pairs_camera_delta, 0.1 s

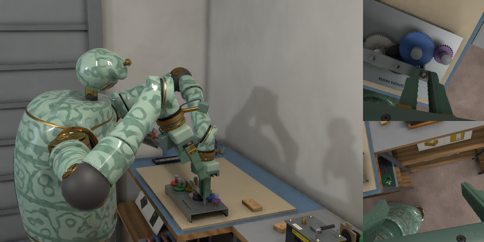R 27 113 1059, 38 85 36, 35 22 -91, 110. L 79 245 1448, 0 97 23, 48 20 -85, 15. Base. Camera 680, 0 -97 -24

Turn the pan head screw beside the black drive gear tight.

R: position x=+0 y=+0 z=+0 | L: position x=+0 y=+0 z=+1 rotation rx=+0.4 ry=+11.1 rz=+3.0 grip=-15 | base forward=+0 left=+0 turn_left=+0.0
